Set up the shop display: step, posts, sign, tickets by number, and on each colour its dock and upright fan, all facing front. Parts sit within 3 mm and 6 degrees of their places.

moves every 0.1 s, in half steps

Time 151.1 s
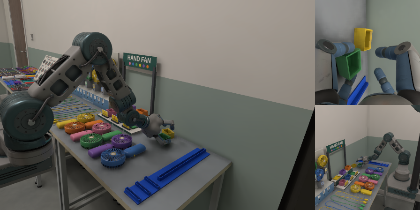C518 R518604466565548559573438471068t500450657i537500655m500536655r449500658e450511404

R484436513500498500500t500504499i507500501m500507501r507500498
R462424530500496500500i504500501m500504501r508500499
R439428551t500508499i498500500m500498500r513500498
R424438566499496502500t500509498i494500498m500494498r515500497
R416458573r515500497e444480521
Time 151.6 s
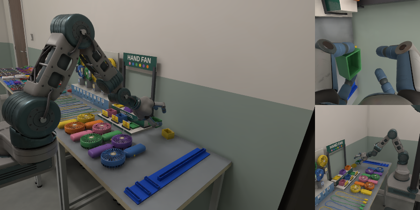C518 R504586478562549561574438474068t500450657i537500655m500537655r449500657e436500402

R409478575500498500500i496500499e449494530
R406496578r515500497
R408510579500498500500
R416526573
R426540561501498498500
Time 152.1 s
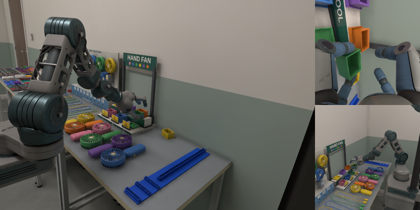C518 R480589497561549562575439475066t500450657i535500654m500535654r449500657e425501415

R447546542
R475546521t500508499i501500500m500501500
R493536505
R500518500
R500504500
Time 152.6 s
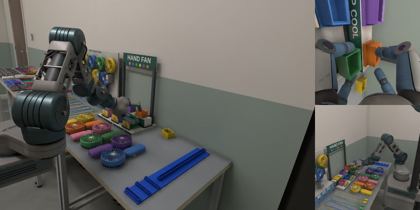C518 R475597502561548563574438475067t500450657i535500654m500536654r450500657e422508426

hold
Ri499500500m500499500
R503506500496500502500
R505514504492502506500
R503518505494502508500
R502518504496500505500
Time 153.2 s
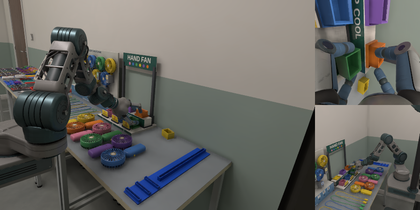C518 R476600502560552560576440476066t500450657i535500654m500535654r450500657e423508427

R502518501
R502516501
R500512500i501500500r514500497
hold
hold
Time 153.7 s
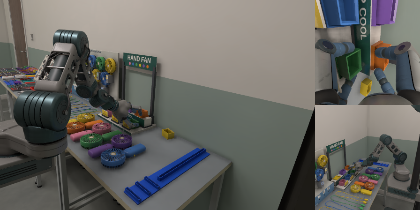C518 R476603502560553560577440477066t500450657i535500654m500535654r450500657e424510429

R500502500499500502500m500501500
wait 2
Rt500504500r507500499
Rt500501500m500499500r499500500
Rt500498500i502500500m500502500r498500500
Rt500496500i505500500m500504500r496500500
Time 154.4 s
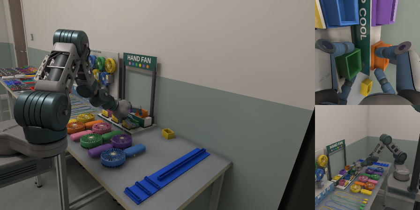C518 R476603502559554560577440477069t500448657i536500654m500537654r447500657e424509429

Rt500490500i518500502m500517502r491500500
Rt500489500i523500502m500518502r490500500
Rt500494500i523500502m500516502r495500500
R502500501t500501500i514500501r501500500
R501486498i503500501m500505501
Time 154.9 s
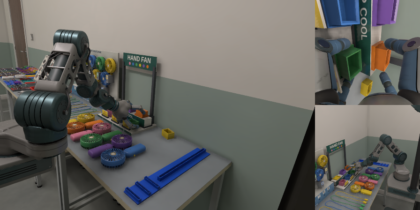C518 R476603502559554560577440477098t500440657i562500657m500556657r440500657e424510429

R502460494501502498500i498500501
R509438476503506497500
R521432450504512493500i498500500
R541440430506518490500
R563456425509520489500
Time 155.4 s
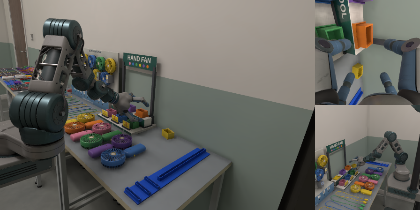C518 R482588491568548556571437468098t500441657i559500657m500558657r441500657e422502418

R586474434509520489500
R606492451507518488500
R614508473506512490500e551524511
R617516491505508494500e561534514
R614522501504506495500
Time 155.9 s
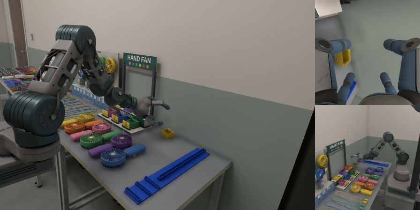C518 R511588482578539549561434455098t500441657i559500657m500558657r441500657e433506417

R600530511
R571536512501500498500
R536540507
R510534503
R500518503
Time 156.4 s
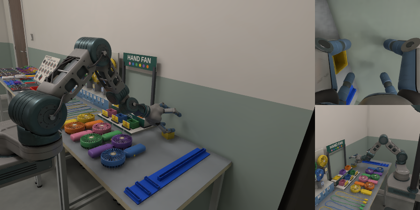C518 R524596483579538549560434455098t500441657i559500657m500558657r441500657e445514422

hold
R499500502
hold
hold
R501522498500502500500
R501542498
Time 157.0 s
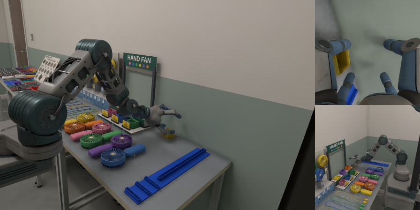C518 R524600483579538549560434454098t500441657i559500657m500558657r441500657e445516424

R502546501
R500534500503500500500
R498520499
R500506500500500500500
hold
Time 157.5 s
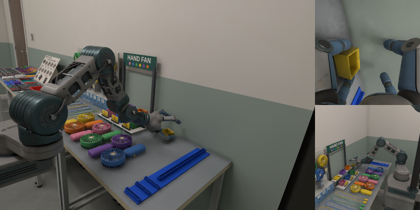C518 R525606483579537549560434454098t500441657i559500657m500558657r441500657e447521427

hold
Rt500506500i494500500m500494500r506500500
Rt500502500i498500500m500498500r502500500
Rt500505500i492500500m500492500r508500500
Rt500505500i495500500m500495500r505500500
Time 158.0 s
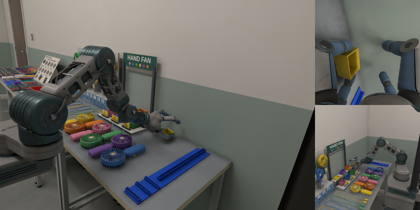C518 R525606483579537549560434454088t500446657i553500657m500553657r447500657e447521427

Ri495500500m500495500r505500500
Rt500500501i495500500m500495500r501500500
Rt500502500r505500499
Rt500507499i490500498m500491498r512500498
Rt500512498i486500497m500486497r517500497
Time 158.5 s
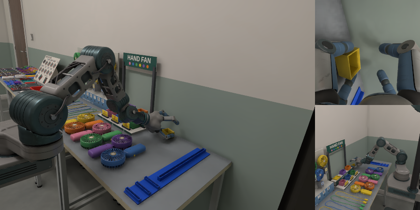C518 R525606483579537549560434454077t500448657i544500657m500544656r450500657e447521427

hold
hold
hold
R499496502t500509498m500499500
R496470502i501500500m500501500r513500497
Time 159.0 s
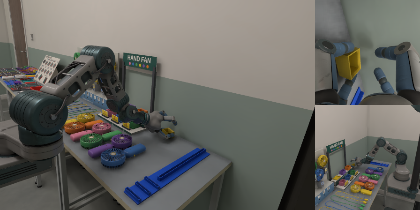C518 R524605484579537549560434454066t500449657i535500655m500534655r450500657e447521427

R486440504500498500500t500508499i502500501m500502501r512500498
R457420514500496500500t500507499i503500501m500503501
R427416525499492502500t500508499i501500500m500501500r513500498
R406416534499490502500
R398420537500488500500
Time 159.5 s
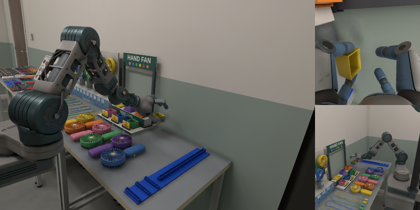C518 R508584489575538554563435458068t500449657i537500655m500536655r450500657e435507419

R393428546500488500500t500509498i498500499m500498499r515500497
R391440555500490500500e443476481
R392458566500490500500
R392474576500490500500t500509499
R396488587500490500500
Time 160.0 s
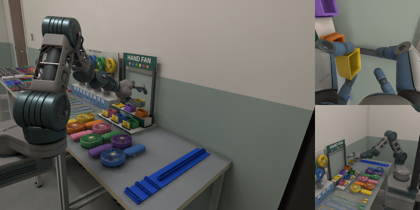C518 R479572506570538561567435464066t500449657i535500654m500535654r450500657e422501417

R399498593500490500500
R406504596501492498500
R411508603501494498500
R420514611501494498500
R431518614
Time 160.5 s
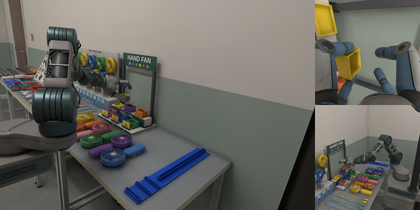C518 R456574534566537565569434468066t500449657i535500654m500535654r450500657e413508437

R443526606500496500500
R451534592
R473542558e482546553
R489544525
R500528503
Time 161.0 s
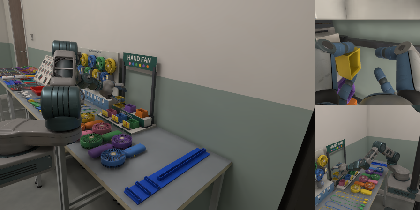C518 R447584550565538566569434469066t500449657i535500654m500535654r450500657e406520454

R503510500
hold
hold
hold
hold
R503510500497498503500
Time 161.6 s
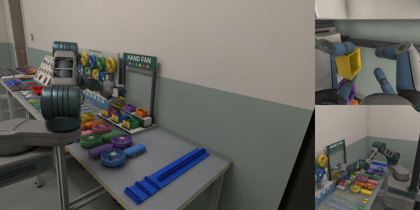C518 R447584550565538566569434469066t500449657i535500654m500535654r450500657e407520455

R504518501495498506500
R503520503
R499516502
R499516502
R503514500
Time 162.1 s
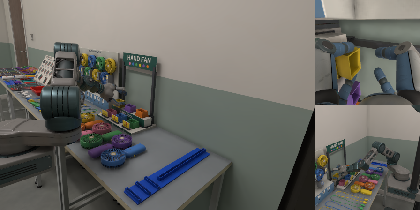C518 R448589551563541566571436472066t500449657i535500654m500535654r450500657e407521456

hold
R500502500
hold
hold
R498500499505500494500t500505499r507500499
R495500496510500488500t500499500r501500500
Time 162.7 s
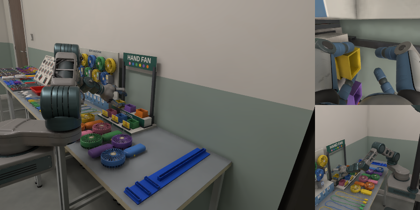C518 R448590551564539566570435471066t500449657i535500654m500535654r450500657e407523456

R497500497508500491500t500498500i502500500m500502500r498500500
R498500499t500496500i505500500m500505500r496500500
Rt500490500i518500502m500518502r490500500
Rt500489500i519500502m500519502r489500500
Rt500495500i516500502m500516502r495500500
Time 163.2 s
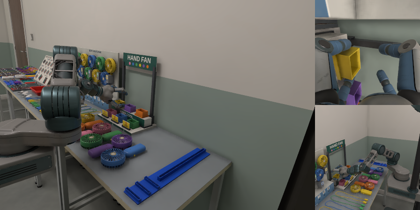C518 R447590550565534568568433468090t500439657i549500656m500548656r441500657e405524457

Rt500502500m500509501r501500500
Ri505500501m500505501r502500500
hold
hold
R498480496
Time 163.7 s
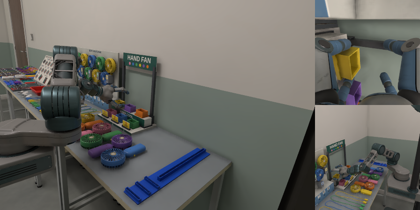C518 R447589550565534568567433468098t500441657i558500657m500558657r441500657e405524457

R495462493m500501500
R494458492
R494466495
R497480497
R498492499
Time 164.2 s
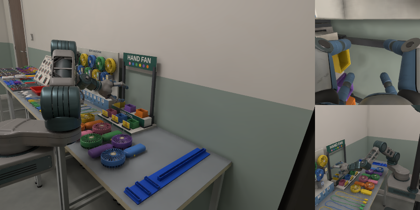C518 R446581549565534568568433468098t500441657i558500657m500558657r441500657e406519453

hold
hold
hold
B499500500
B491500502
B477500505
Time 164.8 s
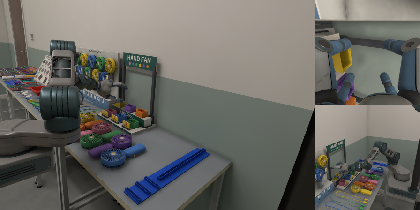C518 R443581548565534568568433469098t500441657i558500657m500558657r441500657e404519452

B462500507
B451500508
B447500510
B449500511
B456500509
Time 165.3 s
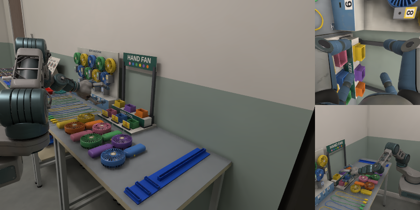C518 R417581532562534571569433471098t500441657i558500657m500558657r441500657e384519436

B469500507
B485500503
hold
hold
hold
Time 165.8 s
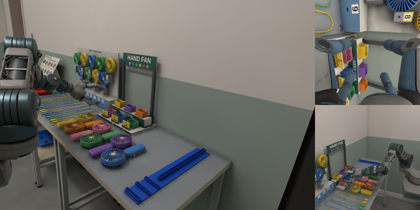C518 R413581528562534571569433472098t500441657i558500657m500558657r441500657e377519430

hold
hold
hold
hold
hold
hold
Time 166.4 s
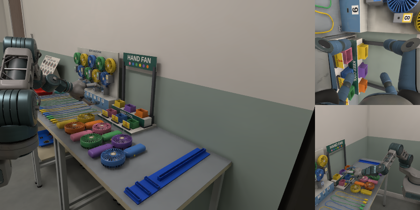C518 R412581528562534571569433472098t500441657i558500657m500558657r441500657e377519430

R497504494492502512500t500497500i504500500m500504500r497500500
R494510489481502523500
R491514483471504534500r497500500
R488520481465506541500i502500500
R487522479462506547500
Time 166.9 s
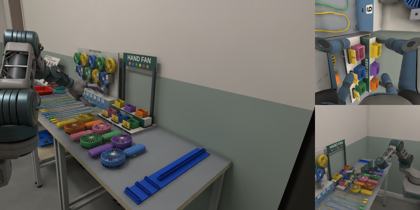C518 R410585525553559560582446481105t500438657i562500657m500562657r438500657e382512427

R487522479459508547500
R487522479458508548500
R485524481455510548500
R488526478454512547500
R488528478455512545500
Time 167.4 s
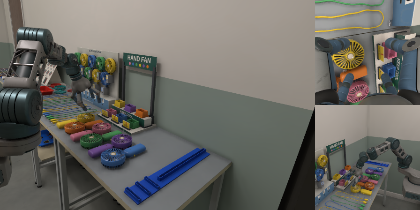C518 R405592518524594526597479488105t500438657i562500657m500562657r438500657e391510433

R489534482459510541500
R494538483464508532500
R498544490477506522500
R498544496490504510500e518534522
R500528497
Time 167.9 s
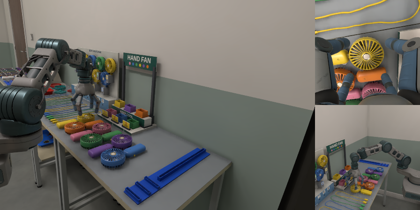C518 R403603514501600500599499484105t500438657i562500657m500562657r438500657e399519444

hold
R500502500
hold
R500504500
R500516500
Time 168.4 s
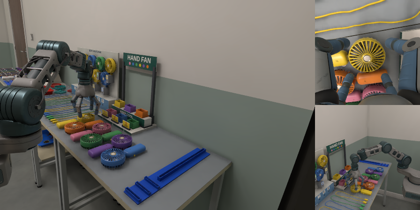C518 R403604514500600500599500484105t500438657i562500657m500562657r438500657e399520444

R501532499500502500500
R501536499
R500532497500502500500
R499528499
R500524500
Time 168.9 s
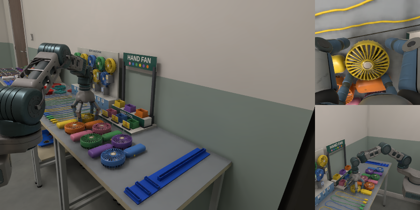C518 R403612513500600500598500483105t500438657i562500657m500562657r438500657e400523445

R500512500
hold
hold
hold
Rt500506500i495500500m500495500r505500500
R500500500
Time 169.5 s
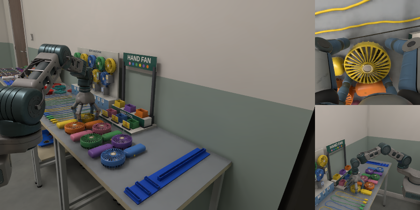C518 R403614513500600500598500483103t500439657i561500657m500561657r439500657e400523446

Rt500506500i495500500m500495500r505500500
Rt500505500i495500500m500495500r505500500
Rt500505500i495500500m500495500r505500500
Rt500500501i495500500m500500501r501500500
Rt500500501i499500500m500499500
Rt500513498i481500497m500479497r520500497
Rt500527493i462500489m500460489r540500489
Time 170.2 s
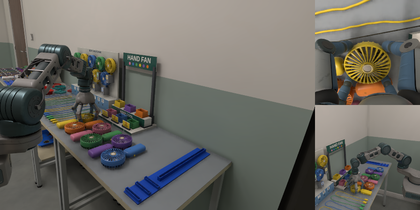C518 R403614513500600500598500483089t500447657i553500657m500555657r445500657e400523446

Rt500536488i449500479m500448479r553500479
Rm500448479
Rt500534489i450500480
R500494500
R501470501
R504442501503500497500
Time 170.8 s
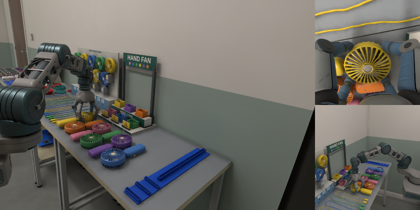C518 R403610514501600501598499483087t500448657i552500657m500554657r446500657e399522445

R516422512516500485500
R528414523529500472500
R539412531538500462500
R545416534545500455500
R549418535548502452500
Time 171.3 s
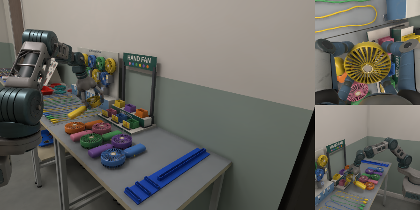C518 R413588522529590531595477479087t500448657i552500657m500554657r446500657e393511434

R548418537548502452500
R548420539548500452500
R549420538548500452500e480508484
R549420538548500452500
R551422539548500452500
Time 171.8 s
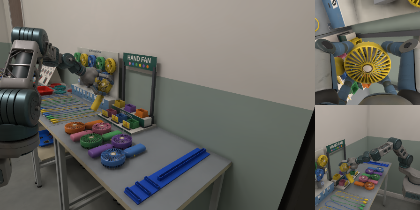C518 R427566532560550562579452462087t500448657i552500657m500554657r446500657e388510428

R550422541548500452500
R550426541548500454500
R550446544542500460500
R553472546533500468500
R543500542519500480500
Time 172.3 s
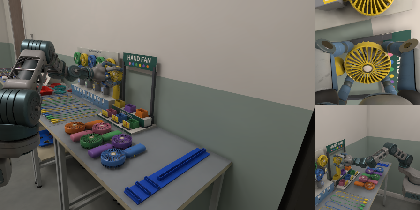C518 R441551544570503571560444443087t500448657i552500657m500554657r446500657e389520437

R532514530
R515514516
hold
hold
hold
hold
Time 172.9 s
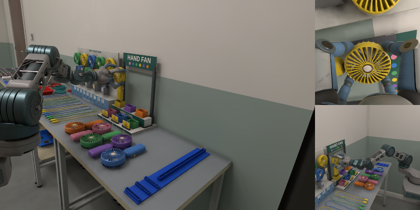C518 R444553547570501571559444442087t500448657i552500657m500554657r446500657e390525442

hold
R503508503499500501500
R506520505497500503500
R506526508496500504500
R506526508495500506500
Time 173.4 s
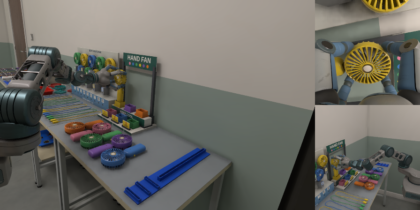C518 R445557549570504571561444443087t500448657i552500657m500554657r446500657e391526443

R509528508493500507500
R509532508495500506500
R501528501499500501500
R491518492504498496500m499448479
R487510485507500493500m499448479
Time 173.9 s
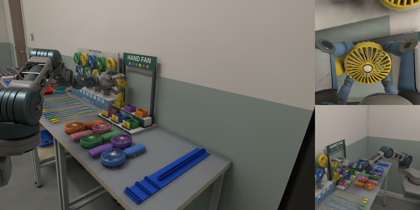C518 R445563548570505572561444444087t500448657i553500657m500554657r446500657e391528445

R488510486507500493500m499448479
R491508492504500496500m499448479
R497508494m499448479
Rm499448479
Rm499448479
Rt500526493i461500488m499459487r540500488
Rt500509499i486500498m500485498r514500498
Rt500499500i501500500m500501500r499500500
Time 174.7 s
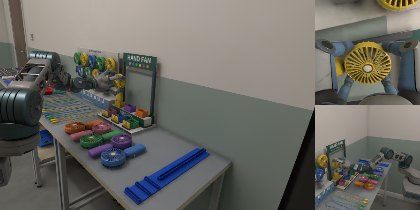C518 R443563547570500572559444442088t500447657i553500657m500555657r446500657e390531445

Rt500497500i503500500m500503500r497500500
Rt500495500i504500500m500504500r495500500
Rt500489500i509500500m500509500r490500500
Rt500492500i508500500r493500500
Rm500504500
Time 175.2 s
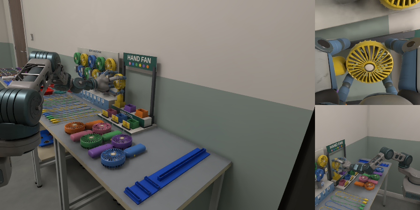C518 R443564547570501572560444442108t500437657i563500657m500564658r437500657e390531445

Ri501500500
Rm500499500
hold
Ri499500500
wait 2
R499496499503500497500
R497494497504500496500
hold
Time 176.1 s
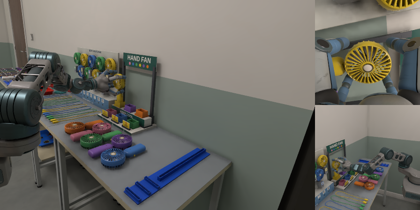C518 R443563547570498572559444441109t500436657i564500657m500564658r436500657e389531445

R500498500
hold
R500500500
Rt500506500i495500500m500495500r505500500
hold
Rt500506500i495500500m500495500r505500500
Rt500505500i495500500m500495500r505500500
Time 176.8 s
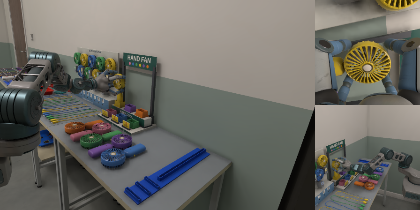C518 R443563547570498572559444441099t500442657i560500657m500560658r441500657e389531445

Rt500505500i495500500m500495500r505500500
Rt500505500i495500500m500495500r505500500
Rt500500501i495500500m500499500r501500500
Rt500499500i495500500
Rt500513498i482500497m500481497r519500497
Rt500527493i463500489m500461489r539500489
Rt500536488i449500479m500447479r553500479
hold
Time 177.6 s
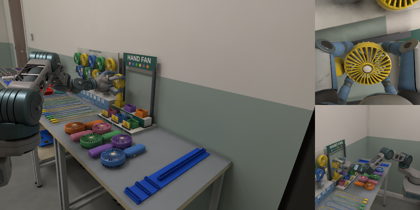C518 R443563547570498572559444441088t500448657i552500657m500555657r446500657e389531445

R501500501t500534489
R510496507495500506500
R516496512490500510500
R513500509492500509500
R504506504
